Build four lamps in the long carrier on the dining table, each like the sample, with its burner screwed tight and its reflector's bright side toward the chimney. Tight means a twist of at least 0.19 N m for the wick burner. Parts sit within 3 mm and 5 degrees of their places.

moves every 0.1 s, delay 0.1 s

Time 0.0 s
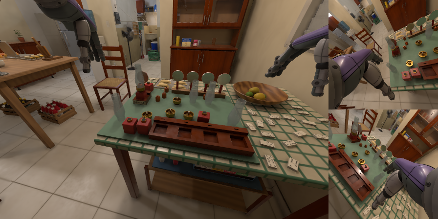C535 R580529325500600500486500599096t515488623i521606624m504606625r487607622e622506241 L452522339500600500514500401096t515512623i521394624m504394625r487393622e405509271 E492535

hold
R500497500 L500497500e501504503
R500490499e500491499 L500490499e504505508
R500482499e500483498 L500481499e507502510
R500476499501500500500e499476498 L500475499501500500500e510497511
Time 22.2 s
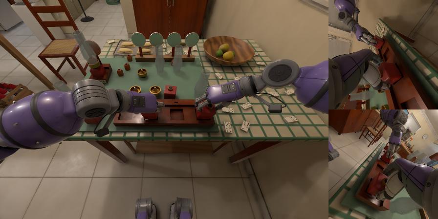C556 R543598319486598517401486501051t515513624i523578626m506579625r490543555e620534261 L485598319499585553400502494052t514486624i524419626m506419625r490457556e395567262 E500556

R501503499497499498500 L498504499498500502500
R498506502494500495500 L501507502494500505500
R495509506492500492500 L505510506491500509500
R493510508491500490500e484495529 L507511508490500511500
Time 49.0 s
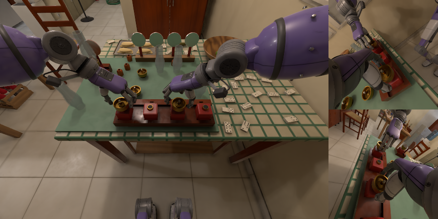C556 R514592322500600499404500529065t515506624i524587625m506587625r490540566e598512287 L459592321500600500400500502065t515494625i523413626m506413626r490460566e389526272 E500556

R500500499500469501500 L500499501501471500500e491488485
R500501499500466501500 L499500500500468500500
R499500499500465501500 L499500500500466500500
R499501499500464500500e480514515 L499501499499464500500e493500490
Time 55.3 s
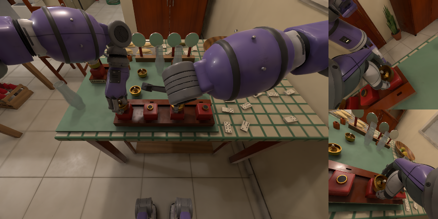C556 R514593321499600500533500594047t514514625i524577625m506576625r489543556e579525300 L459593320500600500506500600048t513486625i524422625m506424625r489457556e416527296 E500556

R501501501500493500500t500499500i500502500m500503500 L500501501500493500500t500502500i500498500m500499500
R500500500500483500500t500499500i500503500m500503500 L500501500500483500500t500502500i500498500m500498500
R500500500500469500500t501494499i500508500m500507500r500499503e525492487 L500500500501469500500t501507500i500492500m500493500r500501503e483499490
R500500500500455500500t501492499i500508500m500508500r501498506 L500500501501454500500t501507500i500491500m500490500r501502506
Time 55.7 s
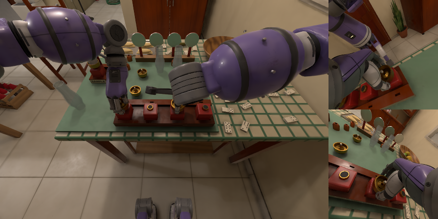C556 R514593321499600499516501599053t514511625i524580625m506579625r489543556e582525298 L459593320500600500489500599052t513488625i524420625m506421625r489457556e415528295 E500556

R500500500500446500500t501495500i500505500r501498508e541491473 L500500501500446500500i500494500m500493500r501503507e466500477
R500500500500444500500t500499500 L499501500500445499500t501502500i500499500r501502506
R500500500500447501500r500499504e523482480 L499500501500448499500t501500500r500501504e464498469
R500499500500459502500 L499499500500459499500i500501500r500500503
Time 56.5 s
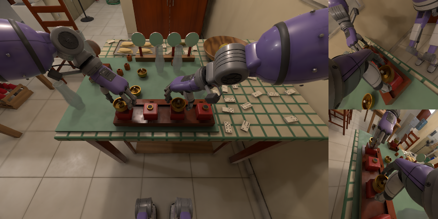C556 R514593321500600499412500548065t515507624i524586625m506586625r490540566e598511286 L459592321500600500403500523065t515494625i524413625m506413625r490460566e393526276 E500556

R499499501500473500500 L500500500501473500500
R500501500500473501500 L500500500501473500500
R500501499500473501500 L499500500500474500500e491491486
R500500499500470500500 L499501500500471500500
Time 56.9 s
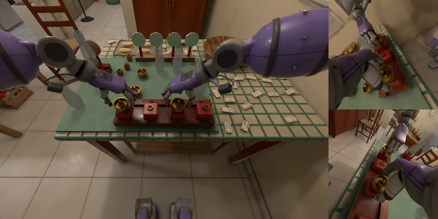C556 R514593322500600499401500512065t515507624i524586625m506586625r490540566e598517287 L459593321499600500401499484065t515494625i524413625m506413625r490460566e387525269 E500556

R499499499500467500500 L499500500500468500500
R499500499500465500500 L500500499500466499500
R499500500500464500500e480511514 L499500499500465499500
R500500500501463500500e485504509 L500500499500463500500e497505495
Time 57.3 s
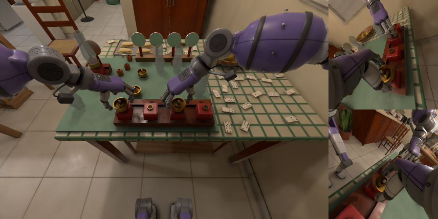C556 R514592321500600499406499465065t515507624i524587625m506586625r490540566e594526291 L459593321500600500419500442065t515494625i524413625m506413625r490460566e384521264 E500556

R500500500501464501500 L499500500500463500500
R500501500500462500500e467505518 L499500501500461500500
R499500500500455499500 L499499501500455500500
R500501500501449499500e457501517 L500500501501449500500
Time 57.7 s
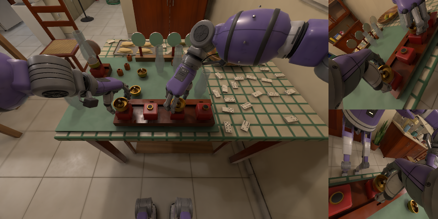C556 R514592321499600499438499421065t515507624i524586625m506586625r490540566e584529298 L458593321499600499461499408065t515494625i524413625m506413625r490460566e384523264 E500556

R500502499500445500500 L500500500501444500500
R501500499500445500500e458497512 L500499500501444500500e535504544
R501500500501454499500 L500500499500453500500
R500500500501463499500 L500500499500463501500
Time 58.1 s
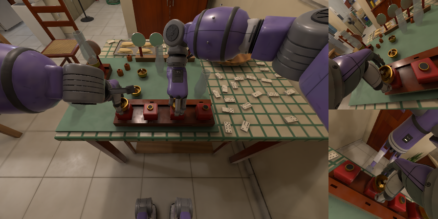C556 R514593321499600499509499400065t515507624i524586625m506586625r490540566e566529304 L458593321501600500535500406065t515494625i524413625m506413625r490460566e394526277 E500556

R500500500501480499500 L500501499499479501500
R500500500500493500500
hold
hold
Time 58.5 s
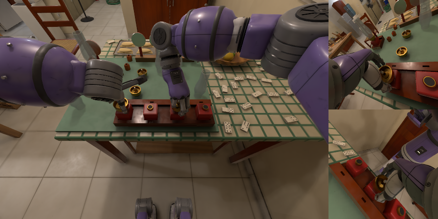C556 R514593321499600499534499406065t515507624i524586625m506586625r490540566e560528305 L458593320500600500558500419065t515494625i524413625m506413625r490460566e401527285 E500556

R500500500501501500500t500505500i499497500m500497500 L500500500500502500500t500497500i500503500m500503500
R500500500501502500500t500510500i499491500m500491500 Lt500492500i500509500m500509500
R500500500500502500500t500513500i500488500m500488500 L500500500500502500500t500489500i500512500m500512500
R500500500500502500500t500512500i500488500m500488500 L500500500500502500500t500489500i500512500m500512500
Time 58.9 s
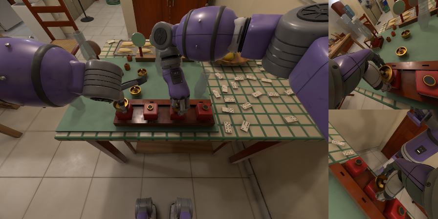C556 R514593321499600500532500405053t515513624i523581625m506581625r490540566e561528305 L458593320500600500557500418055t515489625i524419626m506419625r490460566e401527285 E500556

R500500500500502500500t500505500i500499500m500499500 L500500501500502500500t500499500i500500499m500500499
R500500501500505500500t501518497i499494499m500494498r500500497 L500500500500505500500t501486498i499504499m500503498r500500498
R500501501500516500500t503531492i498488497m500488495e507499499 L500500500500516500500t502473494i499511498m500509496r500500497e490494490
R500501500500528500500t504533491i498485497m500485495r500500497 L500500501500528500500t502466491i498515497m500514496
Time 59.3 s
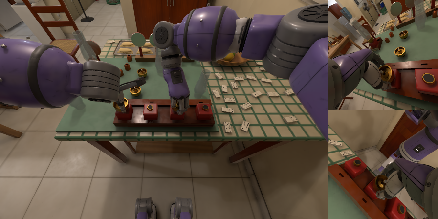C556 R514593321499600500526500403047t514516624i524578626m506579626r490540565e561529305 L458593320500600500551500414048t515486624i524422625m506423625r490460565e400527284 E500556

R500500500500542500500t504534490i498481496m500481494r500500497 L500500501500541500500t502469492i499516497r500500497
R499500500499552500500t503533491r500500497e537502490 L500500501500552500500t502467491i498520496m500518496r500500497e466497459
R500501501499556500500m499481495r500500497 L500501501500556500500
R500501501500553500500r500500497e543497483 L500501501500554499500r500500497e479492469
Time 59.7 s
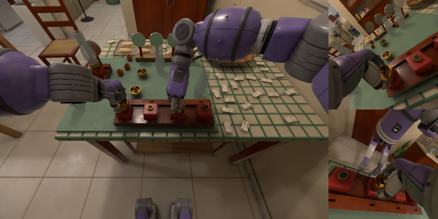C556 R514593321500600500465500406046t515517624i524578625m507578625r490540561e572529302 L458593321499600499491499400046t515484624i524423625m506424625r490460561e389525272 E500556

R500501501499548500500 L501501501500549499500t502466490
R500500501499540501500t503534490r500501497 L501500501500540499500t502465490m499516495r500499497
R500500501500536501500e526494485 L500501501500536499500
R499501501500534500500 L500501501500534500500
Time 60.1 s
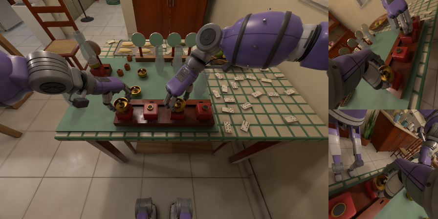C556 R514593321500600500415500447045t515517624i524577625m505577625r490541557e588528295 L459593321500600500433500426045t516485624i524424625m506425625r490459558e384522263 E500556

R499501501500535500500r500501499 L500500501500535500500r500499499e504503508
R500501501500535501500e518486486 L500500501500535500500
R500501501500533501500 L501500500500534500500
R500501502500529500500e505476493 L501500500500530500500t501465490r499499499e504504509
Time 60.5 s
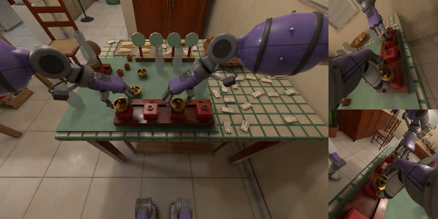C556 R514593321500600500400500494045t515517624i524577625m505577625r490542556e597523290 L459593321500600500406500466045t516485624i523423625m505425625r490458557e385523265 E500556

R499501501500527500500e499472496 L501500500500528500500
R499501501500525500500e494468498 L501500500500526500500
R500501501499524500500 L501500500500525500500
R500501501499525500500e497490499 L500500500500526500500
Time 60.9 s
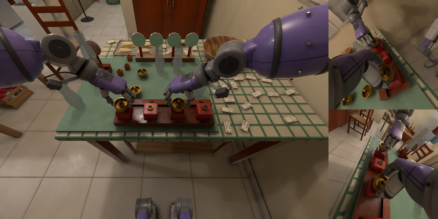C556 R514593321500600500405500532045t515516624i524577625m505577625r490542556e597512287 L459593321500600500400500505045t516485624i523424625m505425625r489457556e389525271 E500556

R500501500500527500500e509516497 L500500500500527501500
R500501501500528500500e515532497 L501500500500527501500
R500501502501529500500e511535499 L501500500500528501500t500465490e511499511
R501501502500536500500 L500500500500535500500
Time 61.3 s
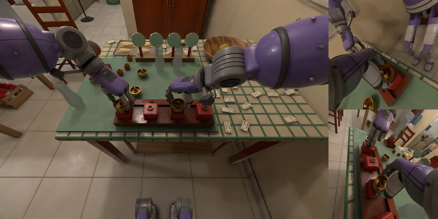C556 R514593321500600499424501564045t515516624i524576625m505577625r490542556e599515286 L459593321500600500409500542045t516485624i523424625m505425625r489457556e394527278 E500556

R501501501500548500500 L500501500500547501500e532502530
R501501502500556500500 L500500500500555501500
R501500501501558499500e460513528 L500500500500557501500e538497528
R501500501500553499500 L500500500500552501500
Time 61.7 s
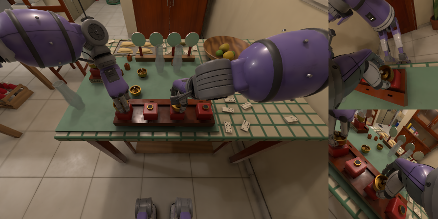C556 R514592321499600499481501598045t515516624i524576625m505576625r490542556e595524291 L459593320501600500456500590045t515484624i523424625m505425625r489457556e405527289 E500556

R501501501500543499500e460501521 L500500500500542501500
R501501500500528499500 L500500500500527501500
L500500501501513501500
R501500501500503499500
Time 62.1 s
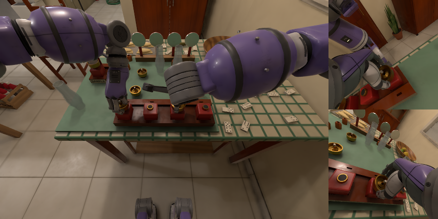C556 R514593321499600499533501594045t514516624i524576625m505577625r490542556e580526299 L460593320500600499507501600045t514484624i523424625m505425625r489457556e416527296 E500556

hold
Rt505534491i497484497m501485496r500501500 L500500501500499500500t501467491i499517497m501515496
Rt502517497i499492499m501492498 Lt500484497i500508499m501507498e501495500
R500501501500499500500t499500500i501500500m499500500r500499500 L500500500500498500500t501500500i499500500m500501500
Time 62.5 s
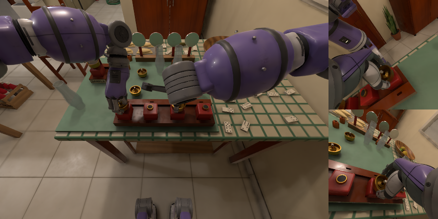C556 R514593321499600499534501594046t515516624i524577625m506577625r490543556e579526300 L460593320500600500507500600046t514484624i524423625m506424625r489457556e416527296 E500556

R500501501500497500500t499499500i501501500m499501500r500499500 L500500500501497500500t500501500i499499500m499500500
R500500500500497500500t499499500i500502500m499502500 L499500500500497500500t500501500i499499500m499499500
R500500500500491500500t500500499i500503500m500503500 L500500501500491500500t500501500i500498500m500498500
R500500501501481500500t500498500i500504500m500503500 L500500501500481500500t501502500i500497500m500497500
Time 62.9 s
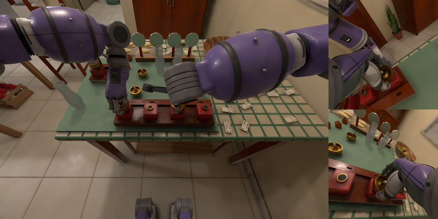C556 R514593321499600499530501595051t515512624i524578625m505578625r490542556e580526299 L459593320500600500503500600050t514487624i523422625m505422625r489457556e416526296 E500556

R500500501500466500500t500492500i500509500m501508500r500499504e529493485 L500500501501466500500t501508500i500490500m500491500r500501504
R500500501500452500500t500492500i499507500r500499505 L500500501501453500500t501507500i500490500m501490500r500501505e471501482
R500500500500445501500t500496500r500498506 L500500501500445500500t501504500i500494500m501494500r500500506
R500500499500443501500t500501500r500499506e534488474 L499499501500444499500i500501500m501499500r501501505e463499471
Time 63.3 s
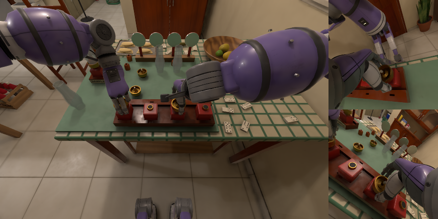C556 R514593321500600499477501597066t515505624i524586625m506586625r490541560e590523294 L460593321499600501452499588066t515494624i523412625m506413625r489458560e409527291 E500556

R499500500500449501500t500502500e519480483 L499500501500449499500r501501505
R499499501500459501500r500500503 L499500500500459499500t500499500
R499499500500468501500e498478497 L500500500500468499500r500501502e486499486
R500500500500470501500 L500501500500471499500
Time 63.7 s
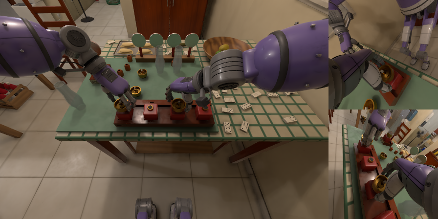C556 R514594322501600499422501562065t515506624i524587625m506587625r490540565e599518287 L459594321499600500408499539065t515493624i523414625m506413625r490459565e396527280 E500556

R500499501500472501500e494490502 L499499500501472499500
R500499502500472501500e501513502 L499499500501472499500
R499500500500471500500 L499500500500472500500
R500500499500471500500 L500500501500472500500
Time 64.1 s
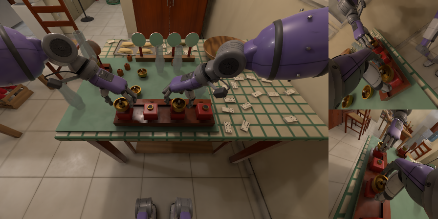C556 R514593322500600499404500527065t515506624i524587625m506587625r490540566e598514287 L459593322500600501400500499065t515493624i523414625m506413625r490460566e389525272 E500556

R500501499500470500500 L499502500499470500500e491492486
R499500499500467501500 L499500500500468500500
R499500499500465501500 L499499499500466500500
R499500500500465501500e480512515 L500500499500465500500e493501490
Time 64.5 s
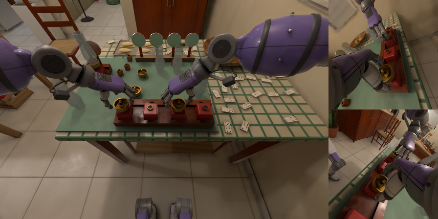C556 R514593321500600499402499482065t515506624i524587625m506587625r490540566e597524290 L459593322499600500410499457065t515493624i523414625m506413625r490460566e386522266 E500556

R500500500501463500500e486504509 L500500499500463500500e494511491
R500500500501462500500 L499500500500462500500
R499500500500462500500 L499499501500461500500
R499501500500457499500e462504518 L499500501500456500500
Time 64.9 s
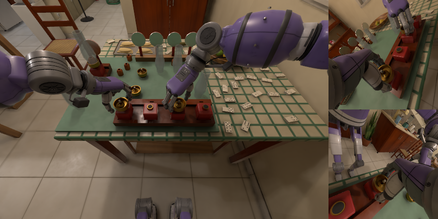C556 R514592321499600499424499435065t515506624i524587625m506587625r490540566e588528296 L458593321499600499443499418065t515493624i523414625m506413625r490460566e384523263 E500556

R500501499501450500500 L500500501501450500500
R500500499501446500500e455497516 L500500500501446500500
R501501499500444499500 L500500499501444500500
R501500500501451499500 L500500500501450500500
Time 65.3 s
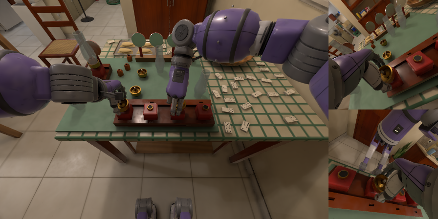C556 R513593321498600499486499401065t515506624i524587625m506587625r490540566e572530302 L458593321500600499512499401065t515493624i523414625m506413625r490460566e389526272 E500556

R501501500501460499500e474496505 L500500500500459501500e531505533
R501500500501476499500 L500500499499476501500
L500500499500490501500
R500500500500498500500
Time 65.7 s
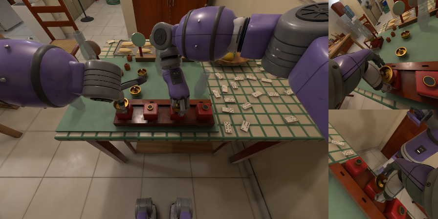C556 R514593321499600499533500405065t515506624i524587625m506587625r490540566e560528305 L458593321500600500556500417065t515493624i523414625m506413625r490460566e400528284 E500556

hold
hold
R500500500500502500500t500502500i500498500m500498500 L500500500499501500500t500499500i500501500m500502500
R500500500500503500500t500508500i500492500m500493500 L500500500499502500500t500493500i500507500m500507500
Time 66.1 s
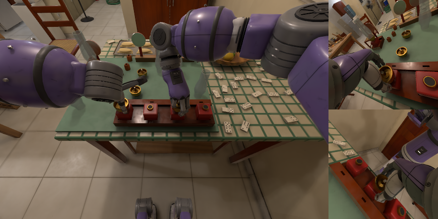C556 R514593321499600499534500406065t515506624i524587625m506587625r490540566e560528305 L458593321500600500558501418065t515493624i523414625m506413625r490460566e401529285 E500556

Rt500513500i500488500m500488500 L500500500500502500500t500488500i500512500m500512500
R500500500500502500500t500512500i500488500m500488500 Lt500488500i500512500m500512500
R500500500500502500500t500506500i500497500m500497500 L500500500500502500500t500500499i501500500m500501500
R500500501500505500500t501510498i499495499m500497498r500501499 L500500501500505500500t500492499i500501499m500500499r500500499
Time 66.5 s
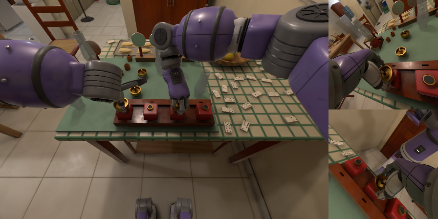C556 R514593321499600499531499405048t515515625i524578626m506577626r490540566e560529305 L458593321500600500556500417048t515487625i523423626m506424626r490460566e400529285 E500556

R500500501500515500500t502524495i499489498m500491497r500500497 L500500501500516500500t501478496i499508498m500506497r500500497
R500500500500528500500t504533491i498483497m500485495 L499500501500528500500t502466492i498515497m499513495e480495479
R499500500500541500500t504531492r500500497e527501494 L499500501500541500500r500500497
R499500501500550500500t504533491i498479496m500482495r500500497 L500500501500550500500t502466491i499519497m500516496r500500497
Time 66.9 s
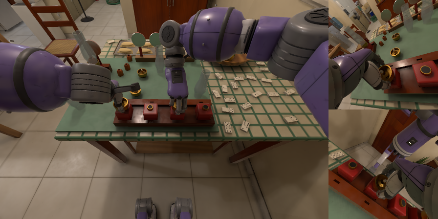C556 R514593321499600499511500401046t514517624i524578625m506578625r490540563e564530304 L458593321500600500537500407047t516485624i524422625m506424624r490460563e396528280 E500556

R500500501500552500500i498480496e540499488 L500500501500553500500
R500500501499551500500r500500497 L500500501500551499500r500500497
R500500501499545500500t504534490 L500501501500546499500r500499497e488490479
R500500501500540500500r500501497 L500501501500541499500
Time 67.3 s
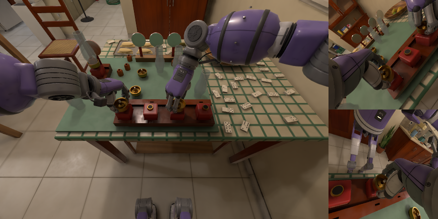C556 R513593321500600499435500424045t514517624i524577625m506576625r490540559e580529300 L459593321499600499459499409046t515485624i525424625m506424625r490460560e385526265 E500556

R500500501500537500500 L500500501500537499500
R500501501500536501500e527493484 L500500501500536500500t502465490i497517496r500499498
R500500501500535501500r500501499 L500500502500535500500
R500500501500535500500 L500500501500535500500
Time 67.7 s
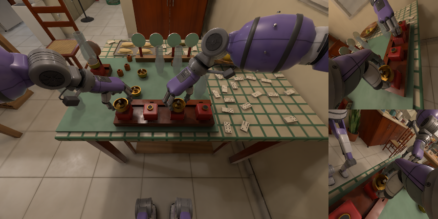C556 R514593321500600500405500468045t515517624i524577625m506576625r490541557e592527293 L459593321499600500418499443045t516485624i524424625m506425625r490458557e384522263 E500556

R499500501500533500500e514483488 L500500501500534500500r500499499
R499500501500532500500r499501499e507474492 L501500500499533500500
R500501501500530500500e500469495 L501500500499530500500
R500501501500529500500 L501501500500529500500
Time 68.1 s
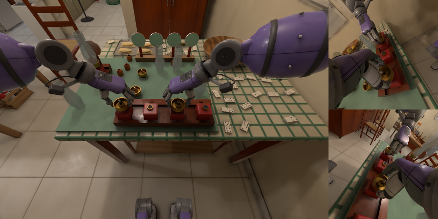C556 R514593322501600500401501514045t515516624i524577625m506576625r490542556e598520288 L459593321500600500401500487045t516484624i524423625m506424625r490457556e387524268 E500556

R500501500499528501500e498480497 L500500500500529500500
R499501500499527501500e504501497 L500500501500528500500
R499501500500527500500e510520497 L500500501500526500500
R500501501500529500500e510531498 L500500500500527501500e509501510
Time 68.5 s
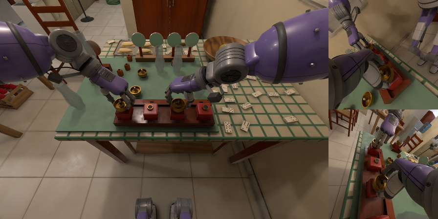C556 R514593321500600499414500551045t514516624i524577625m506576625r489543556e598512287 L459593321501600500404501528045t516484624i524423625m506424625r490457556e392526275 E500556

R500501501500537500500 L500501500500537501500
R501501501500548499500 L501501500500548501500
R500501502500554500500t506535490m499485496 L501500500500553501500e537498531
R500500502500555500500 L500500500500553501500
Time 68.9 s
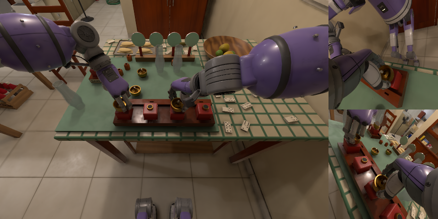C556 R514593321500600499455501589045t514516624i524576625m506576625r489543556e599522288 L459593321501600500434501575045t516484624i524423625m506424625r490457556e401528285 E500556

R500500501501549499500 L501500500500548501500
R501501501501540499500 L502501500500539501500
R500501501500531499500e472505515 L502500500501530501500e518496511
R500501501500524499500 L501500500501523501500t497466490i498519496
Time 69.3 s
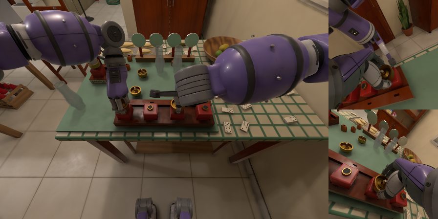C556 R514594321498600500518501598045t512516624i524576625m506576625r489543556e586528297 L460594320500600499491501600045t520484624i523422625m506425625r490457556e413529294 E500556

R501500501500514499500t510535490m500484495 L501500500501513500500
L501500501500506500500t493466490i499519496
Rt512535490
hold
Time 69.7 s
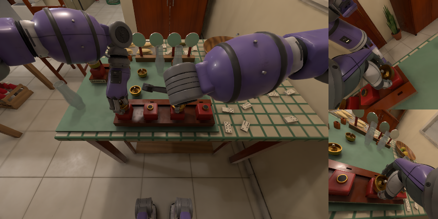C556 R514593321499600500533501594045t510516624i524576625m506576625r489543556e580528299 L460593320500600499507501600045t521484624i523422625m506425625r490457556e417528296 E500556

Rt510529493i498486497m499487496 Lt496473494i499515498m501512497
R500500501t504511499i499495499m500495499 L500499501t497489499i499506500m500505499
R500499501t499500500i500501500m500501500 L500498501t500501500i500499500m500499500
R500495501t500499500m500501500 L500494501t500501500i500499500
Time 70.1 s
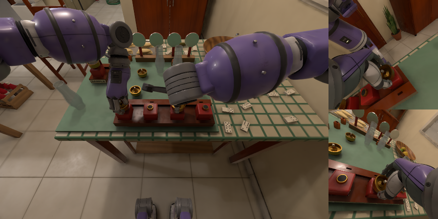C556 R514593321499600500533501594046t511515624i524576625m506576625r489543556e580528299 L460593320500600499507501600046t521484624i524422626m506424625r490457556e417528296 E500556

R500491501t500499500i500502500m500502500 L500488501501500500500t500502500i500499500m500499500
R500485500t501499500i500502500m500502500e498487500 L499479501501497500500t500502500i500498500m500498500
R498480501500499499500t501496500i500505500m500505500r500500501e500485500 L497472504500493500500t499504500i500496500m500495500r500500501
R489482508500492499500t503491500i499510500m500510500r500499505e496487501 L492475512500480500500t497509500i500490500m500490500r500501505
